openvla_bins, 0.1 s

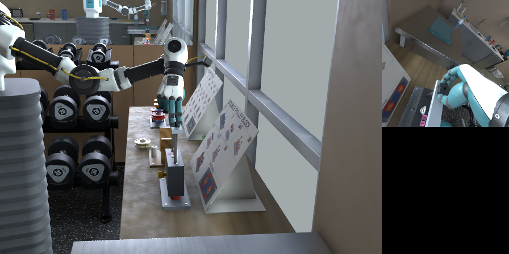R -45 -19 1365, -2 95 30, -9 30 -95, 26, tips 15 25 124, 24 66 125, 6 67 125, -10 43 56, -22 42 51. Base. Camera 661, 2 -95 -30

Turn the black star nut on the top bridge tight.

128 128 128 128 128 128 75 128 127 128 128 130 127 128 130 128 128 128 128 128 128 128 128 128 128
